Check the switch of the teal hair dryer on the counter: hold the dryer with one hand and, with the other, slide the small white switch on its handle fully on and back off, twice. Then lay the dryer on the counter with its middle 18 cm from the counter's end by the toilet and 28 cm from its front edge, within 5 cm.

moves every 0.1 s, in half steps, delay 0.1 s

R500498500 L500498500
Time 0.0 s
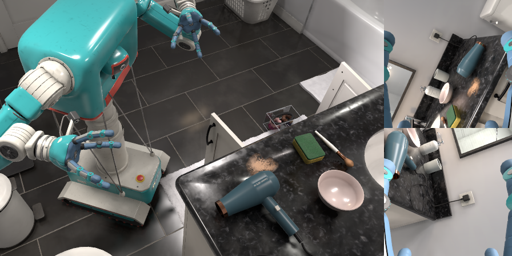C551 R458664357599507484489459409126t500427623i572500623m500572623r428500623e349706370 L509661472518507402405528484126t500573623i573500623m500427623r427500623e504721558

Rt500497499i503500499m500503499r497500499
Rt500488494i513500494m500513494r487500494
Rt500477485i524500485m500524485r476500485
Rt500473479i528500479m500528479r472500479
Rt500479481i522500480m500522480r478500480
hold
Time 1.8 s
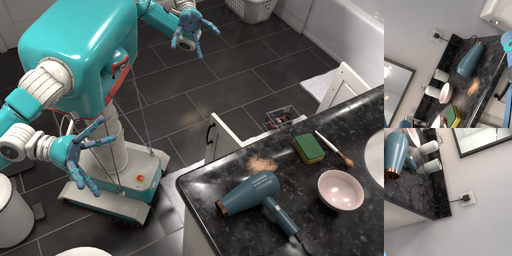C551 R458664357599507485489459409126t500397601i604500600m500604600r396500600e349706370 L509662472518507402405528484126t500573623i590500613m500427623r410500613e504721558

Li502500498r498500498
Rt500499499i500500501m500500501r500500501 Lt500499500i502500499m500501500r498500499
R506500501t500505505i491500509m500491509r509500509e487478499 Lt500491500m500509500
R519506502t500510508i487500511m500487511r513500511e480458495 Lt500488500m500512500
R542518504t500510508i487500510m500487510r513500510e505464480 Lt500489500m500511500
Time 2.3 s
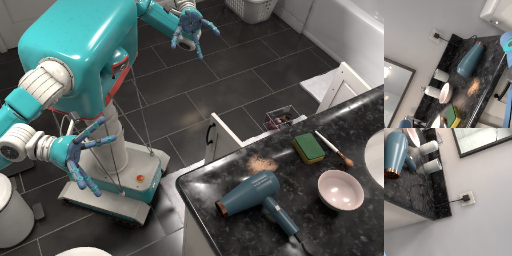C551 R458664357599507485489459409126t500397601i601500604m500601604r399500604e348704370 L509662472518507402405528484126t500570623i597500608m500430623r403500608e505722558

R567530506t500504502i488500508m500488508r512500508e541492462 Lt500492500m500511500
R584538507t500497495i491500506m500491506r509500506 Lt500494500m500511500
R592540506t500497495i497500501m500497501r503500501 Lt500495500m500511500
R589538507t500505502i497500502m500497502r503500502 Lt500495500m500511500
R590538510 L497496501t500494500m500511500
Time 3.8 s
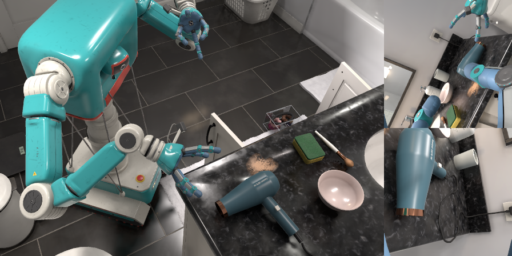C551 R517689365589534471484463408126t500416616i583500617m500583617r417500617e413706351 L509661472518507402405528484035t500529623i596500608m500481623r404500608e505721558

R550506516511518529500 Lt500493500m500501500
R550506516510518531500 Lt500492496i499500501m500515494r501500501
R552506517510518531500 Lt500496500i499500500m500501500r501500500
R552506517511518529500e588456533 Lt500493497i499500501m500510495r501500501
R550506516511518529500e577448533 Lt500486493i497500502m500517489r503500502
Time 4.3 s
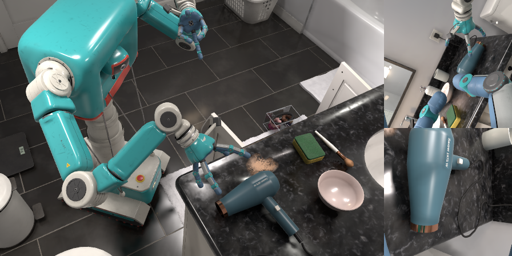C551 R531692369569560461478466409126t500416616i584500616m500584616r416500616e441698358 L509661472518507402405528484012t500515621i596500609m500490620r404500609e504721558

R548506515511518529500e572442535 Lt500499500i502500498m500501500r498500498
R550506516511518529500e569442542 Lt500497499i500500499m500505498r500500499
R551506514509518528500e565442549 Lt500507505i503500497m500488507r497500497
R549506513510518526500e566442558 Lt500505503
R547508513510516526500e561444565 Li502500499r498500499
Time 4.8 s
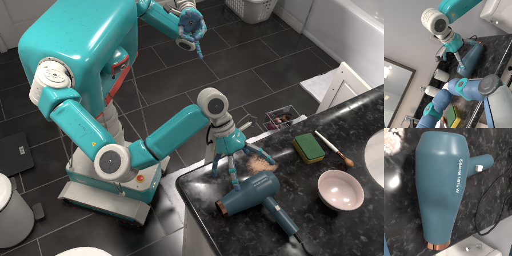C551 R544695373542580457471468410126t500416616i584500616m500584616r416500616e461682369 L509661472518507402405528484001t500510620i594500610m500496618r406500610e505721557

R539506511508514521500e551452562 Lm500495502
R525502507506510516500e537472554
R512500503503504508500e519488531
R502500501501502503500
R498498499
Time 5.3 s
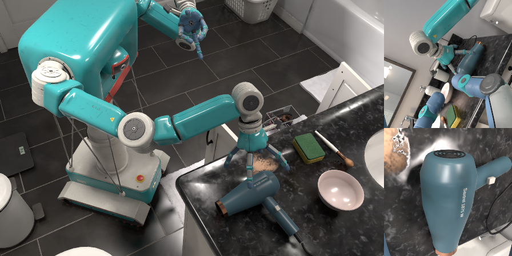C551 R553697375523588459467467411126t500416616i584500616m500584616r416500616e473672384 L509661472518507402405528484016t500515623i597500608m500486623r403500608e505721557

hold
hold
hold
hold
R496494500 L496496500
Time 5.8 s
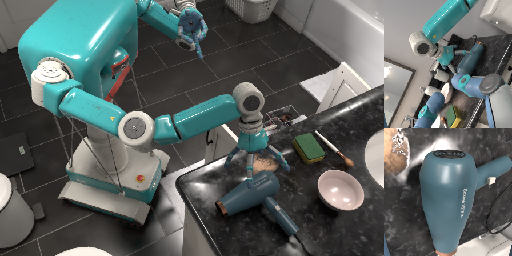C551 R553697375522588459466467412126t500416616i584500616m500584616r416500616e473671384 L509661472518507402405528484016t500515623i596500609m500486623r404500609e504721558

hold
hold
L497496501
hold
R500500500t500504503i495500503m500495503r505500503
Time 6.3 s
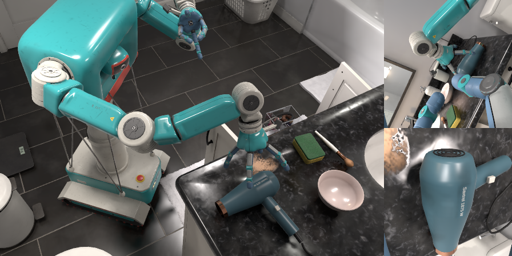C551 R553696375522588459466468412126t500416616i584500616m500584616r416500616e473671383 L509661472518507402405528484016t500515623i596500609m500486623r404500609e505721557

R503514493
R507530485t500504503i495500503m500495503r505500503
R510546478t500504503i495500503m500495503r505500503
R513556475t500504503i496500503m500496503r504500503
R513552477t500504502i496500502m500496502r504500502
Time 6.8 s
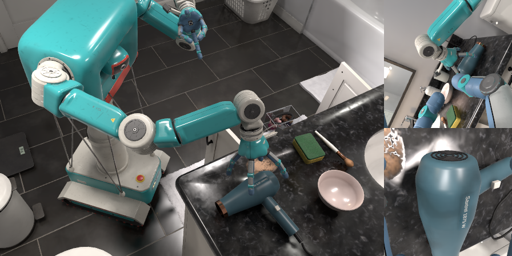C551 R554703372522588459466468412126t500421620i579500619m500579619r421500619e473674384 L509661472518507402405528484016t500515623i596500609m500486623r404500609e505721557

R509540480t500504501i494500503m500494503r506500503
R506528487t500512504i481500506m500481506r519500506
R504518491t500502500i494500502m500494502r506500502
R500506496t500498500i503500499m500503499r497500499
R498500499t500494498
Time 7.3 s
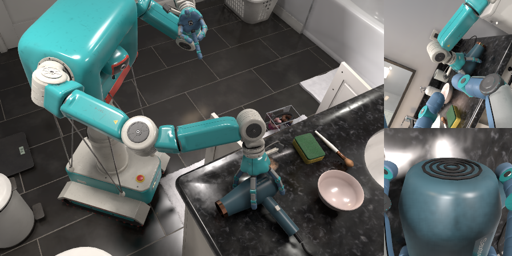C551 R557714368522588459466468412124t500430624i567500625m500567625r433500625e474678385 L509661472518507402405528484016t500515623i596500609m500486623r404500609e505721557

Rr491500497
Rr493500498
Rt500507501i494500501m500494501r503500500
Rt500508501i495500500m500495500
Rt500507501i494500501m500494501r507500501
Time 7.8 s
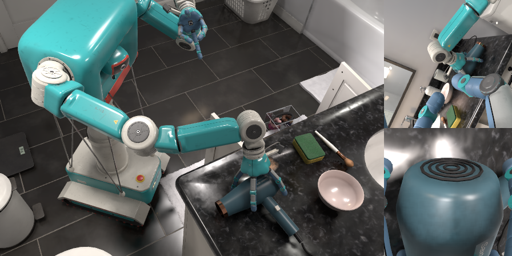C551 R557714367522588459466467412126t500427622i573500623m500573623r426500623e474678385 L509661472518507402405528484016t500515623i596500609m500486623r404500609e505721557

Rt500504500i495500500m500495500r505500500
Rt500503500i495500500m500495500r505500500
Rr505500500
Rt500502500i496500500m500496500r505500500
Rt500503500i496500500m500496500r505500500
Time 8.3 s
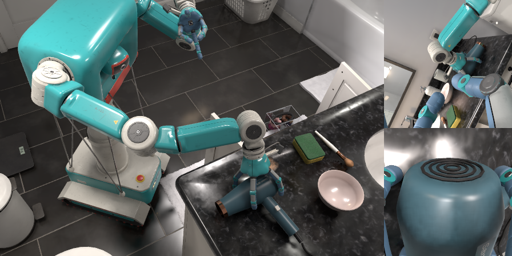C551 R557714367522588459466468412115t500436623i564500623m500564623r435500623e473678385 L509661472518507402405528484016t500515623i596500609m500486623r404500609e505721557

Ri496500500m500496500r505500500
Rt500503500i496500500m500496500r504500500
R499496502500498500500t500503500i496500500m500496500r505500500
Rt500503500i496500500m500495500r505500500
Rt500503500i496500500m500501500r499500500
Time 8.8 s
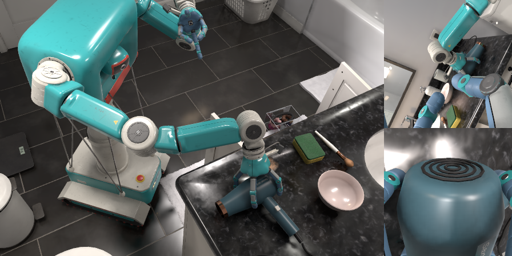C551 R557714367523588459467467411106t500440623i558500623m500559623r441500623e473678385 L509661472518507402405528484016t500515623i596500609m500486623r404500609e505721557

Rt500503500i501500500m500501500r499500500
Rt500503500i501500500
R497496501t500503500
Rt500503500
Rt500503500
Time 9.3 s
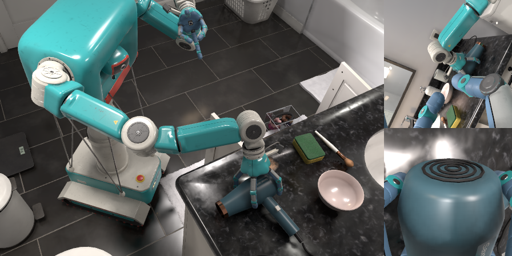C551 R557714367523588459467468411102t500444623i558500623m500560623r440500623e473678385 L509661472518507402405528484016t500515623i596500609m500486623r404500609e505721557

hold
hold
hold
Rt500505500i486500501m500486501r514500501
Rt500520498i465500496m500464497r536500497
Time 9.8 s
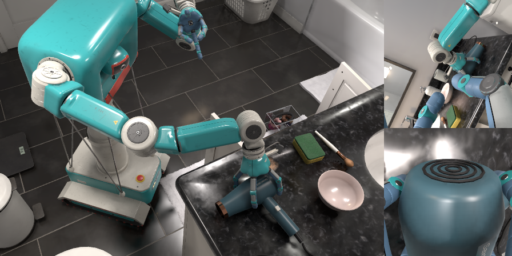C551 R557714367523588459467468411100t500447623i558500623m500560623r440500623e473678385 L509661472518507402405528484016t500515623i596500609m500486623r404500609e505721557

Rt500534494i448500487m500447488r553500488
Rt500535492i448500484m500446485r554500485
Ri449500485
hold
Rr552500486
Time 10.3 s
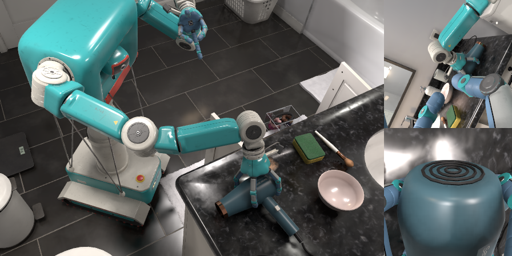C551 R557715367523588459467468411093t500450623i553500623m500556623r445500623e473678385 L509661472518507402405528484016t500515623i596500609m500486623r404500609e505721557

R498494499
R498492499 L500496500
R497484501 L502492495503500499500
R498472504 L508486488506502501500
R497456507498498499500 L514478480510504502500
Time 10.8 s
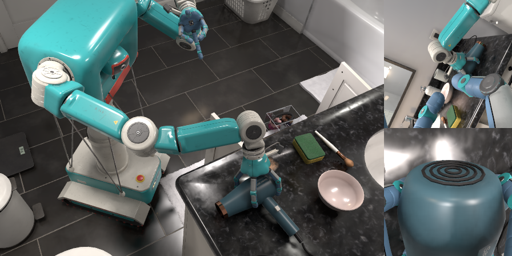C551 R557714367523588459467468411093t500450623i553500623m500556623r445500623e473678385 L509661471518508402405528485016t500515623i596500609m500486623r404500609e505720557

R493448516496496498500 L519472471514506502500
R485450537492490499500 L525468465517506501500
R477460560486482496500 L525466463517506501500
R470474576483476494500 L525466463517506501500
R466482585480472495500 L525466463517504501500
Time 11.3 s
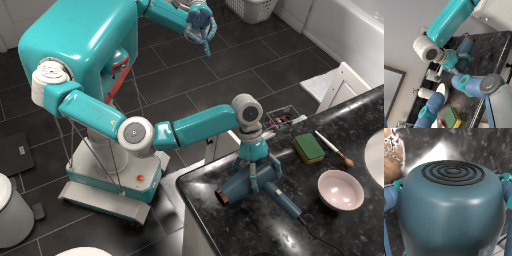C551 R555704375528586456473463411093t500450623i553500623m500556623r445500623e471675381 L516654463513521403404527493016t500515623i596500609m500486623r404500609e514705551

R465484592480472495500e490490484 L527464464517504501500
R465484592480472495500e492474488 L526466466516506503500
R465484592480472495500e499468497 L525466465516506503500
R465486592480472495500e506470507 L525466463517506501500
R468484591481472494500e508460512 L525464463517506501500
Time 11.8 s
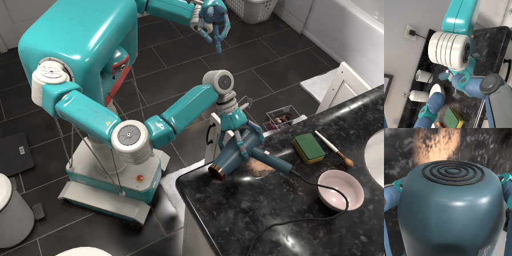C551 R546701398544575451494448415093t500450623i553500623m500556623r445500623e469673377 L523646453507537407403525503016t500515623i596500609m500486623r404500609e519687542

R465486592481470494500e512454521 L524468462517504501500
R465484592480470495500e514456526 L521478463513504501500
R465486592480472495500e517456534 L517496462511504500500
R467486588481472494500e519460541 L513518457
R470486576483476494500e515458540 L506536457
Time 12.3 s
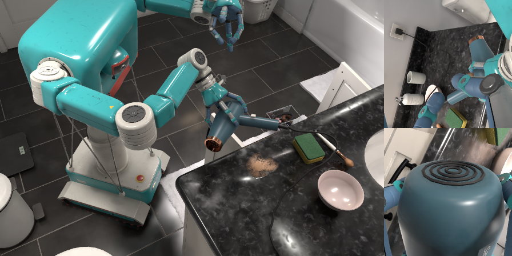C551 R537698423561564453513433427093t500450623i553500623m500556623r445500623e472661383 L530641443501549413403522511016t500515623i596500609m500486623r404500609e518671532

R478490554488482497500e509460533 L505548454
R487492534492488499500 L505550454
R493492515 L502546457500500500500
R495494506 L500544461
L502530472
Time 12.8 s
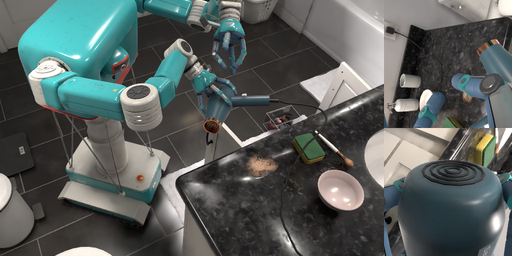C551 R532697436569557456521426436093t500450623i553500623m500556623r445500623e474654391 L532654430501550413403522512016t500515623i596500609m500486623r404500609e515676526

L499518482
L499506493
hold
hold
hold
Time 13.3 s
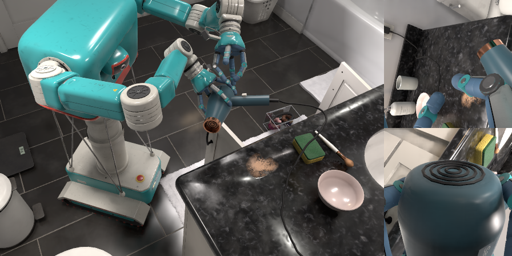C551 R532697436569558456521426436093t500450623i553500623m500556623r445500623e474654391 L533659425501550413403522512016t500515623i596500609m500486623r404500609e514678524

hold
L502496501
L522498495502500501500
L547500488503500503500e491480481
L557502486503500503500
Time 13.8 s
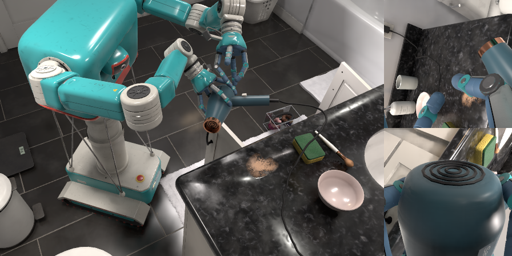C551 R532697436569558456521426436093t500450623i553500623m500556623r445500623e474654391 L536659425501551414403522512016t500515623i596500609m500486623r404500609e514677524

Rt500533493i449499485r551499486 L558506484503498503500
L541516488
Ri449499485r551499486 L518528490
Ri449499485r551499486 L502522496
Ri449499485r551499486 L490508502
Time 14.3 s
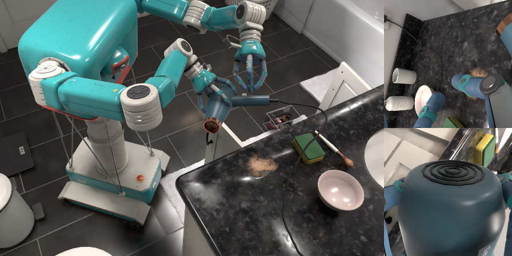C551 R532697436569558456521426436093t500450623i553500623m500556623r445500623e474654391 L548664421500552415403519511016t500515623i596500609m500486623r404500609e512672518

Ri449499485r551499486 L474502504
Ri449499485r551499486 L463502505
Ri450499485r552499486 L458504505r499500499
Ri450499485r552499486 L456506504
Ri450499485r552499486 L470504504
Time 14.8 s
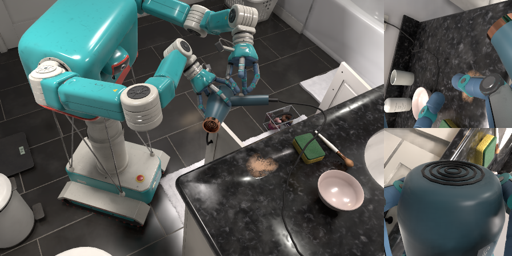C551 R532697436569558456521426436093t500450623i553500623m500556623r445500623e474654391 L542666422501552415403521511016t500515623i596500609m500486623r404500609e513678521

R505490498499500497500 L482500501501500507500
L511496496r499500499
L536486494
L523474502r499500499
Ri449500485 L494466508r497500497
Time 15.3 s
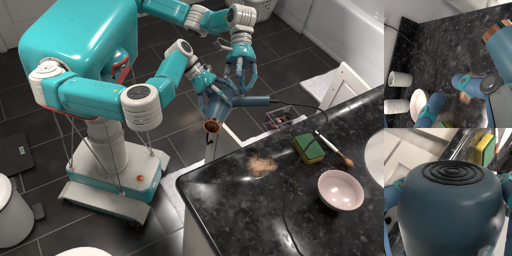C551 R533697435569558456521426436092t500450623i553500623m500555623r445500623e474654391 L543665422500553415403519512016t500515623i596500609m500486623r404500609e513676521

L455480512r499500499e503520508
L435500512
L453506507r499500499
L481500503
hold
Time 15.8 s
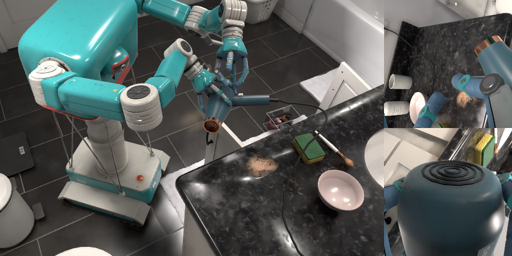C551 R533697436569557456521426436092t500450623i553500623m500555623r445500623e474654391 L534663424500552415402519511016t500515623i596500609m500486623r405500609e513679522

hold
hold
L500514496
L503530493
L504524495
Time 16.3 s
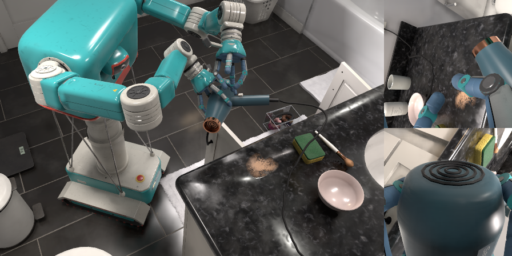C551 R532697436569557456521426436092t500450623i553500623m500555623r445500623e474654391 L534666423500552415402519512016t500515623i596500609m500486623r405500609e513680522

L507504499
L516492498
L528488497
L533490495
L535490496
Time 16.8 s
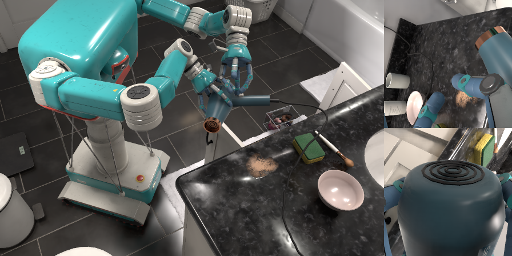C551 R533697435569557456520426436092t500450623i553500623m500555623r445500623e474654391 L539667422499552415402518512016t500515623i596500609m500486623r405500609e513680522

R494496504498498499500 L524492500
L508494501
R494492504 L480500504r498500498
L462500507
L465484508
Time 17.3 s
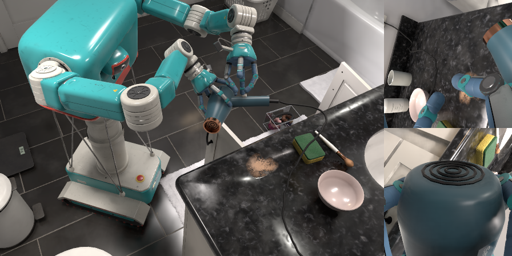C551 R532697435569558456521426436092t500450623i553500623m500555623r445500623e474654391 L541666422500553415402519511016t500515623i596500609m500486623r405500609e513677521

L480466511e500494500
L490472507
L495488502
hold
hold
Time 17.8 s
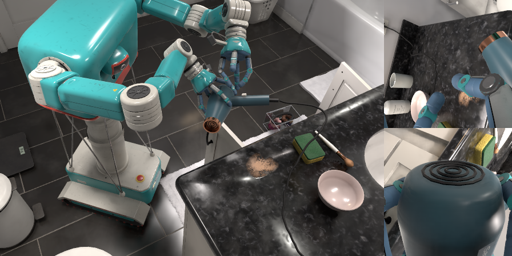C551 R532697435569557456521426436092t500450623i553500623m500555623r445500623e474654391 L537662424500552415402519512016t500515623i596500609m500486623r405500609e513677522

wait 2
L535490496
L566488490
L553506489
L524524491
L502522495
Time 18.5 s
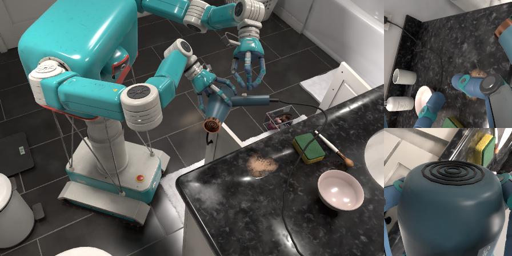C551 R532697435569557456521426436092t500450623i553500623m500555623r445500623e474654391 L547662422500552415402519512016t500515623i596500609m500486623r405500609e512671519

L489508500
L474502504
L464502508
L459504508r499500499
L456506504
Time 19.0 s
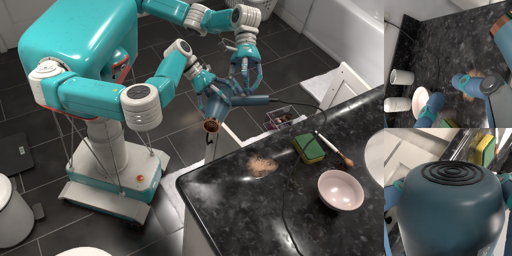C551 R532697436569557456521426436092t500450623i553500623m500555623r445500623e474654391 L544666422501552415403520512016t500515623i596500609m500486623r405500610e513676520

L469504501r498500498
L483500499
L506494496r497500497
L525486494
L517472501r497500496e495478487
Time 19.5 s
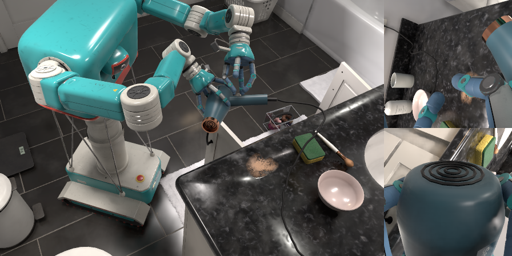C551 R532697436570557456521426436092t500450623i553500623m500555623r445500623e474654391 L541666422500552415403522513016t500515623i596500609m500486623r406500610e513678522

L491464509
L455480512r497500497
L436500511
L455508508
L483502503
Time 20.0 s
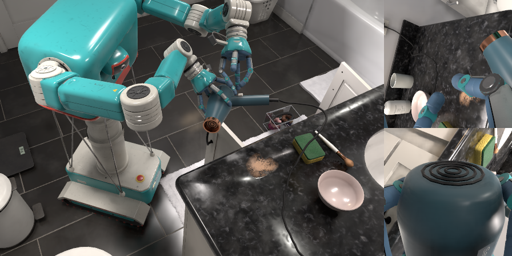C551 R532697436569557456521426436092t500450623i553500623m500555623r445500623e474654391 L536663424500552415403519512016t500515623i596500609m500486623r406500610e513678522

L496498500
hold
hold
hold
L499514497
L501530494
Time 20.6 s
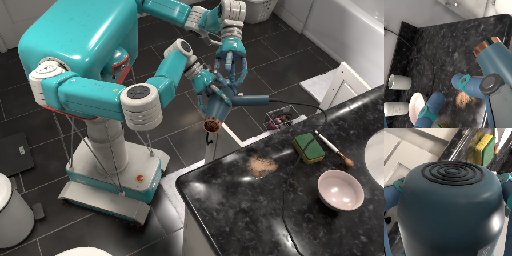C551 R532697435569557456521426436092t500450623i553500623m500555623r445500623e474654391 L534663424500552415402519512016t500515623i596500609m500486623r405500610e514679523

L505524494
L510504498
L518492499
L528488497
L532488497r499500499
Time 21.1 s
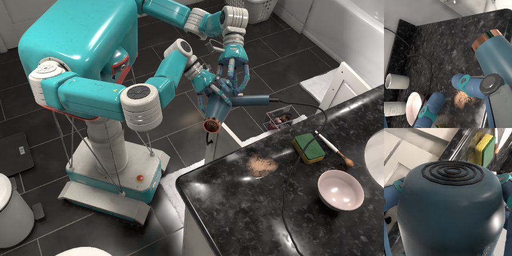C551 R532697436569557456521426436092t500450623i553500623m500555623r445500623e474654391 L537668423500552415402519512016t500515623i596500609m500486623r405500610e513681522

L535490496r498500499
L522494499
L502498501
L480502504r498500497
L462500507r497500497e501528507
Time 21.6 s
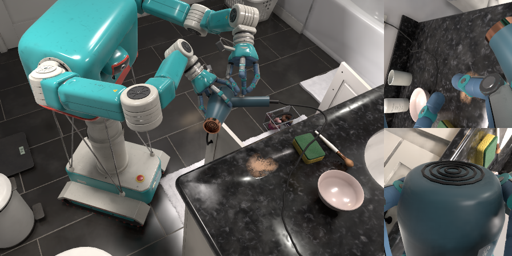C551 R533697435569558456521426436092t500450623i553500623m500555623r445500623e474654391 L543666422500553415402518511016t500515623i596500609m500486623r405500610e513676521

L465484508r498500498
L481468509
L490474507r500500501
hold
L497494501r501500501
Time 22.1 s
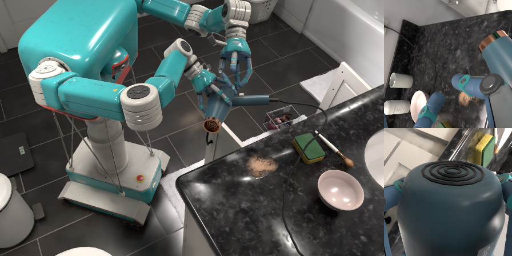C551 R532697436569557456521426436092t500450623i553500623m500555623r445500623e474654391 L537662424500552415402519512016t500515623i596500609m500486623r403500607e513677522

hold
hold
hold
L488500503
L479508504
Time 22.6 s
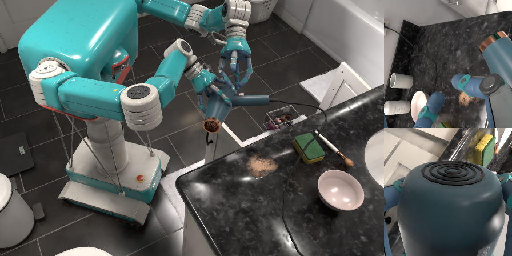C551 R532697435569557456521426436092t500450623i553500623m500555623r445500623e474654391 L537662424500552415402519512016t500515623i596500609m500486623r404500608e513677522

L486522498
L497532492
L505522494
L510502498
L513492499
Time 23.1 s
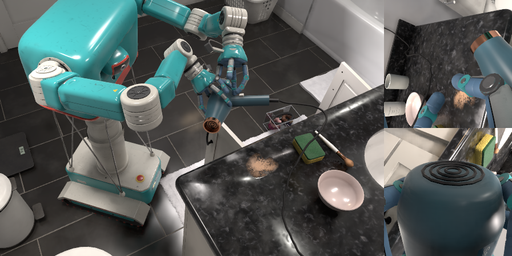C551 R533697435569557456521426436092t500450623i553500623m500555623r445500623e474654391 L536668423500552415402519512016t500515623i596500609m500486623r404500608e513682523

L521490498
L523490497
L523492497r501500501
L517494501
hold
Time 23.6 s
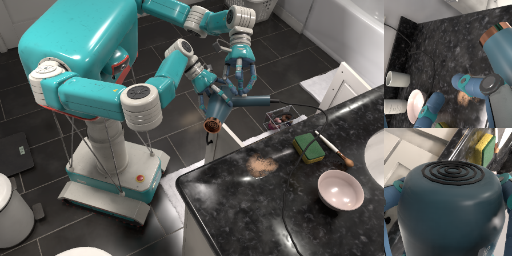C551 R533697435569557456521426436092t500450623i553500623m500555623r445500623e474654391 L541667422500552415402517511016t500515623i596500609m500486623r404500608e513678521

hold
hold
hold
L488496503
L475494506
L474480510
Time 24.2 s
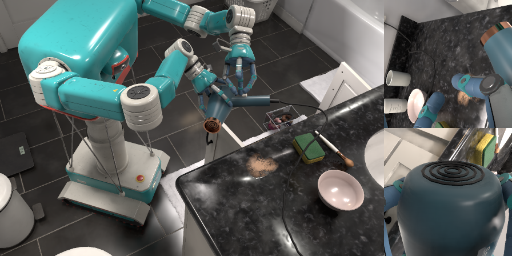C551 R533697435569558456521426436092t500450623i553500623m500555623r445500623e474654391 L540667422500552415402518511016t500515623i596500609m500486623r404500609e513678521

Ri449501484m501447485r552501485 L482466511r499500500e502490501
L490472507e499492497
hold
hold
Ri449501484m501447485r552501485 Lr499500499
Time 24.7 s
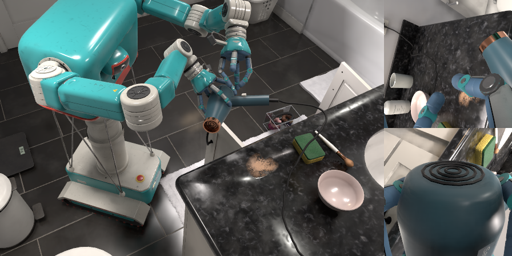C551 R532697436569557456521426436092t500450623i553500623m500555623r445500623e474654391 L537662424500552415402519512016t500515623i596500609m500486623r405500610e513677522

Ri449501484m501447485r552501485 L497494503
Ri449501484m501447485r552501485 L496486509
Ri449501484m501447485r552501485 L495476515
R498494499i449501484m501447485r552501485 L494460528
R501494492500500500500i449501484m501447485r552501485 L492448542
R508496468505504502500i449501484m501447485r552501485 L492440556
